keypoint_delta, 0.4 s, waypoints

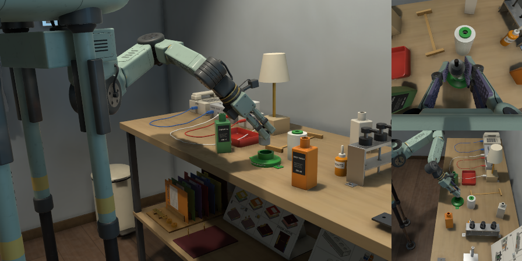R 187 312 1182, 63 74 24, 34 1 -94, 33. Camera 1166, -1 25 97, 100 5 0

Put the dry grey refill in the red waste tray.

R480459585509503467486502530
